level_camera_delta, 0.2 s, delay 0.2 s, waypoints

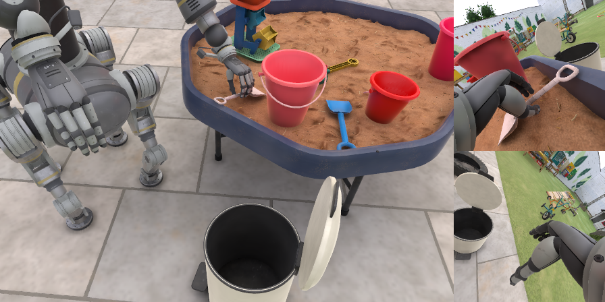R -231 385 417, 0 100 0, 64 0 -77, 81, tips 13 -10 103, 18 89 104, 3 90 105, -11 90 102, -24 88 86. L 38 681 896, 7 91 -40, -69 34 64, 26, tips 13 -21 104, 18 -59 105, 4 -60 105, -10 -58 102, -23 -60 92. Camera 1143, 0 73 69, 100 0 0

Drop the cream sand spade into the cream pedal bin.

R500499499 L500509500500499500488t500494500i500508500m500508500r500507500l500507500
